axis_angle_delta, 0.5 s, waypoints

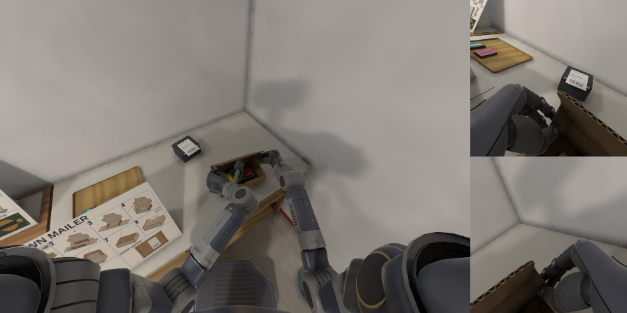R 577 -139 145, 49 61 -62, 80 -60 4, 1, tips 17 39 124, 23 56 127, 6 53 125, -10 43 56, -22 42 51. L 496 57 140, 77 -6 -63, -11 -99 -3, 0, tips 22 -44 122, 25 -62 128, 3 -52 125, -12 -47 120, -28 -50 109. Base. Camera 105 -3 726, 64 -2 -77, -3 -100 0

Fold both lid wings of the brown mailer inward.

right position: -1.0 -0.3 -3.5; rotation: 0.04 -0.95 0.30 9.5; gripper: 0.0; thumb: 0.1 3.2 -1.7; index: -0.5 -2.4 -1.1; middle: -0.2 -1.6 -0.9; ring: 0.0 0.0 0.0; little: 0.1 -0.1 0.1
left position: -1.2 -0.5 -3.1; rotation: 0.63 -0.69 -0.36 10.1; thumb: -0.3 -2.6 -1.4; index: -0.6 2.6 -1.0; middle: 0.1 0.8 -0.5; ring: 0.0 0.1 0.0
base: 0.1 0.0 0.0
